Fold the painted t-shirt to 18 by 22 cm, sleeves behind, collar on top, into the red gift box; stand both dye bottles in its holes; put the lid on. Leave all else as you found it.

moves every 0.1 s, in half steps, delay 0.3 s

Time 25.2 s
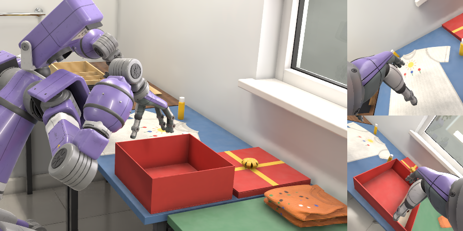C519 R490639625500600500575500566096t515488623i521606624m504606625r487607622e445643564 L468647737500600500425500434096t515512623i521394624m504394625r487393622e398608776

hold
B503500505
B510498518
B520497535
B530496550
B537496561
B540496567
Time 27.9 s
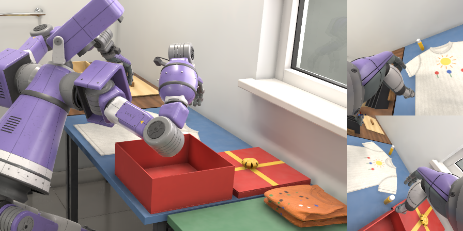C519 R519639696500600500542500591066t515507624i521587625m504588625r488588622e502640618 L456648777500600500436500423066t515493624i521413625m504412625r488412622e376610797

R510502542500490500500t500512499i500495499m500498499r500498500 L494506466498526500500t500488499i500505499m500502499
R510504542502490500500t500501500i500498500m500497500 L494506466500526500500t500499500i500502500m500502500
R510506544502490500500t500508500i500495500 L494508464500528500500t500493500i500505501m500503500e492504502
R510506544500488498500t500497500i500501500 L494508464500530500500t500503500i500499500
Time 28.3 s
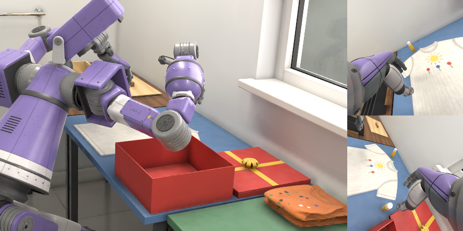C519 R521640704500600500535500594055t515513624i521582625m504583625r488581622e507636623 L455649770500600500423500436055t515487624i521418625m504417625r488419622e374612798

R510504542500488498500i500501500 L494508464500530500500i500499500
R510504542500488500500t500496500 L494510464500530500500
R510506542500488500500 L494510462498530500500
R508508542500488500500 L492510462498532500500
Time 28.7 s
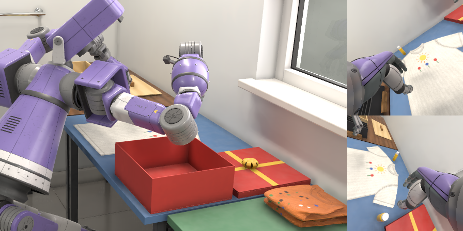C519 R523641713500600500527500596049t515515624i521579625m504580625r488581622e512633628 L454650763500600500411500453050t515485624i521421625m504420625r488420622e373613798

R508508540502488500500 L492510462500532500500
R508508540502488500500 L494510462500532500500
R506508540500486500500 L494512460500534500500
R506508536500486500500 L494512462500534500500
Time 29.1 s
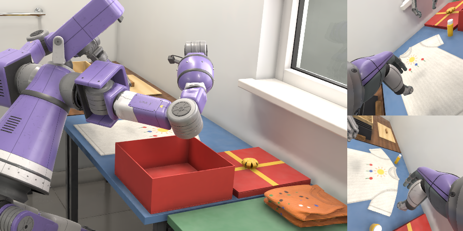C519 R525642722500600500518500598051t515513624i521580625m504580625r488581622e516631634 L452652755501600500403501475051t515486624i521420625m504420625r488420622e372616799

R506508536500488500500 L492514462500534500500e504510500
R504510532500488500500 L492514462498532502500
R504510532502488500500 L494512462498532500500
R504512532502488500500 L494514462500534500500
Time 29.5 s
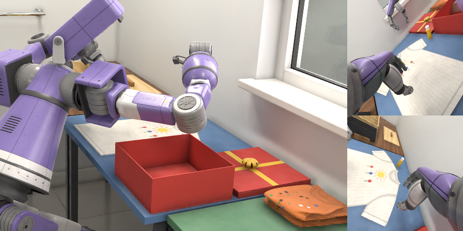C519 R527644730500600500509500600051t515513624i521580625m504580625r488581622e520629641 L451655746501600501400501500051t515486624i521420625m504420625r488420622e373619799

R504514530500488498500 L494516464500534500500
R504518528500488498500 L492518464500532500500
R502520528500488500500 L492518464500532500500
R502522526500488500500 L494518464500532500500
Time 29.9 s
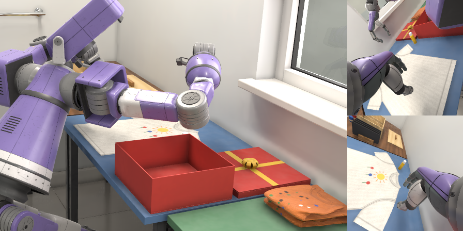C519 R527646737500600500500500600051t515513624i521580625m504580625r488581622e522627645 L450658739500600500403500524051t515486624i521420625m504420625r488420622e376622799

R502524526500488500500 L494518464498532500500
R504526524500488500500 L494520466498532502500
R502526524502488500500 L494520468500530500500
R502526522502490500500 L494522468500530500500
